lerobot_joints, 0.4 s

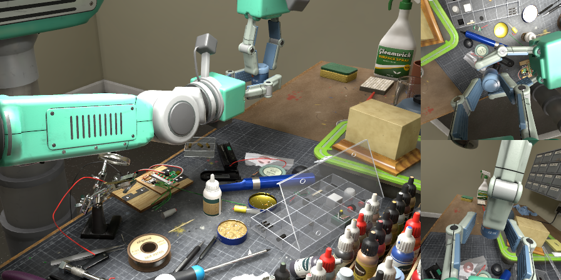R joints 72 4 78 87 59 -14 13, 415 258 195, -1 100 0, 100 1 0, 48. L joints 86 51 102 122 -88 -98 -115, 416 254 221, 0 0 -100, -10 -99 0, 29. Torso joints 330. Base. Camera 838 -308 440, -62 64 -46, 72 69 0
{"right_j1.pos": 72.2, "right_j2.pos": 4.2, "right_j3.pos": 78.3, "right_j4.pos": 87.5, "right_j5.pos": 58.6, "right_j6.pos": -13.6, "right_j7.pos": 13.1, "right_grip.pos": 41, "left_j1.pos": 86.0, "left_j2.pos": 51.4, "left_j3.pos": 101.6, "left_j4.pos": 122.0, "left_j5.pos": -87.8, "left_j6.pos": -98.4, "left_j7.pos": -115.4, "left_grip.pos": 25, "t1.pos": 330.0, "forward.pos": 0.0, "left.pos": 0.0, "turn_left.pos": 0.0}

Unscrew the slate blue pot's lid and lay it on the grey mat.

{"right_j1.pos": 72.2, "right_j2.pos": 4.2, "right_j3.pos": 78.4, "right_j4.pos": 87.4, "right_j5.pos": 58.7, "right_j6.pos": -13.6, "right_j7.pos": 13.1, "right_grip.pos": 7, "left_j1.pos": 86.0, "left_j2.pos": 51.3, "left_j3.pos": 101.6, "left_j4.pos": 122.0, "left_j5.pos": -87.8, "left_j6.pos": -98.4, "left_j7.pos": -115.4, "left_grip.pos": 0, "t1.pos": 330.0, "forward.pos": 0.0, "left.pos": -0.1, "turn_left.pos": 0.0}
